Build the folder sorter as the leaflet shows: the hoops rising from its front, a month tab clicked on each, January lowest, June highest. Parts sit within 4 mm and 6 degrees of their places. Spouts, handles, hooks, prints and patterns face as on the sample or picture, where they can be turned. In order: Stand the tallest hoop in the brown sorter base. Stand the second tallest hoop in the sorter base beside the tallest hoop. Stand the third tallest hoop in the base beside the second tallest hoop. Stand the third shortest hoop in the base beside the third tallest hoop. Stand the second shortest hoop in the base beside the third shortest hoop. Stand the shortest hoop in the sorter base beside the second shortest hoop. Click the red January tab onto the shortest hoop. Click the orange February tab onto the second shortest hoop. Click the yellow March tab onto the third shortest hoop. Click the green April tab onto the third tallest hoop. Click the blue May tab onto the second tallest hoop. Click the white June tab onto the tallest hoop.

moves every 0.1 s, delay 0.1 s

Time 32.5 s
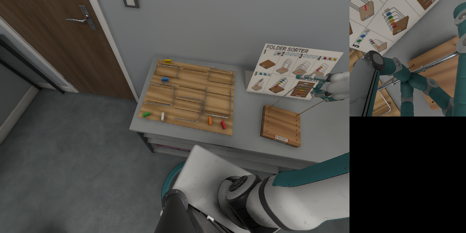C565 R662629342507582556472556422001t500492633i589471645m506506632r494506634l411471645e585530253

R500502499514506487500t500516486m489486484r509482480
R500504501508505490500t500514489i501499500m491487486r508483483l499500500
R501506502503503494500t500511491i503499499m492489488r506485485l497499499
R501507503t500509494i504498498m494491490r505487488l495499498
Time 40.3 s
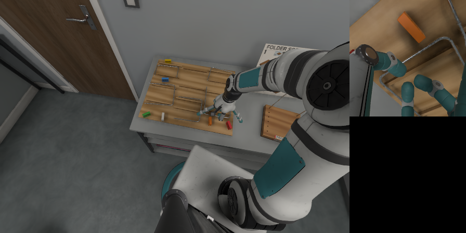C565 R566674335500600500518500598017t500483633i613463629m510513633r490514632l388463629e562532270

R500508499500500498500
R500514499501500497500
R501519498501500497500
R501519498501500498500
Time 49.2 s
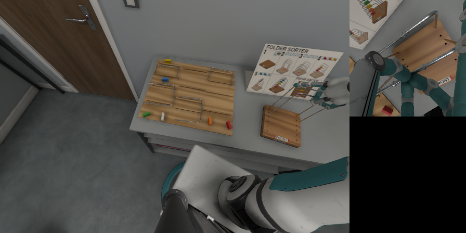C565 R658630331509594534467535412002t500493632i599468640m506508633r494508634l410470645e581529252

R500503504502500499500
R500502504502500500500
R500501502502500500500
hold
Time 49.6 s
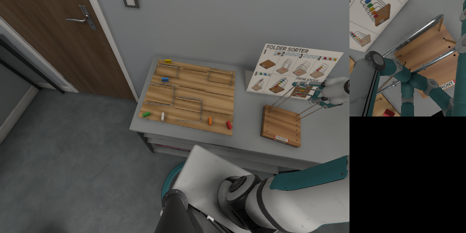C565 R659631334509593537467538413002t500493632i599468640m506508633r494508634l410470645e582529252

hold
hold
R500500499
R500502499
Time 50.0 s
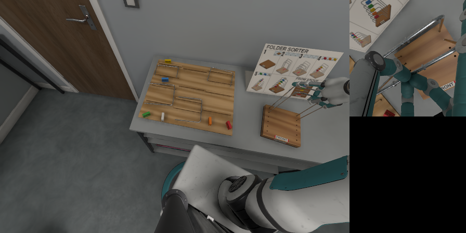C565 R659631334509592537467538413002t500493632i599468640m506508633r494508634l410470645e582529252

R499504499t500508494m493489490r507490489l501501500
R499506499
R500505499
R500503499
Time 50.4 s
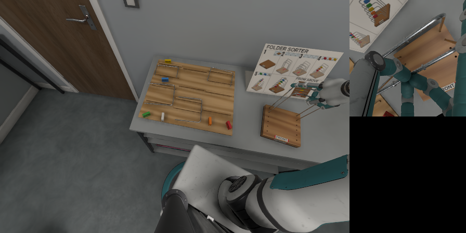C565 R659634334509592537467538413002t500493632i599468640m506508633r494508634l412471645e583529253

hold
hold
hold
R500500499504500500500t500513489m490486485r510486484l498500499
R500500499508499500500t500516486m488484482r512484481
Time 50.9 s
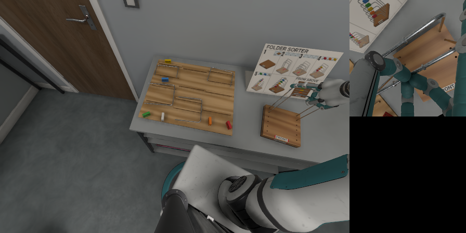C565 R659635334509592538467539414002t500493632i599468640m506508633r494508634l412471645e583529253

R500501498512499498500l499500500
R500502498515499497500
R500502498515500495500t500516486
R501501499514502493500
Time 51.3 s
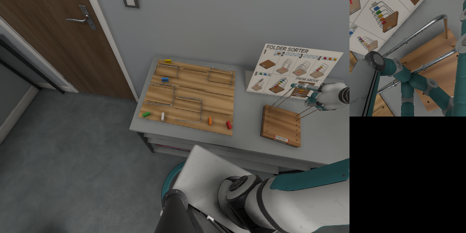C565 R659635334512583554470555422001t500493632i599468640m505507633r494508634l410471645e582528249

R500502499511502491500
R501503500507502492500
R501506500504501495500
R501508501502501497500t500516487m489484483r511485483
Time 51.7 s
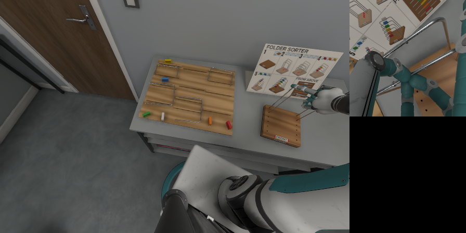C565 R660636335522573564475568431001t500493632i599468640m505507633r494507633l410471645e580528248

R501509502
R501509503t500515488m490485484r511485484
R501508502t500512490i501500499m491486486r510487486l499499499
R501508501t500510493i502499498m493488489r508489489l497499498
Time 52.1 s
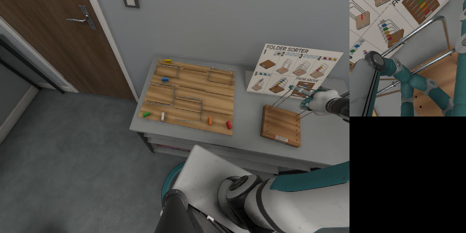C565 R660639336524572565476570433001t500493632i599468640m505507633r494507633l410471645e582528250

Rt500508495m494491491r507491491l495498497
Rt500506498i501500499m496494494r505494494l493498497
R501506499t500506497m497497497r504497497l492497496
Rt500505498i502500499m498498498r503498498l492497495
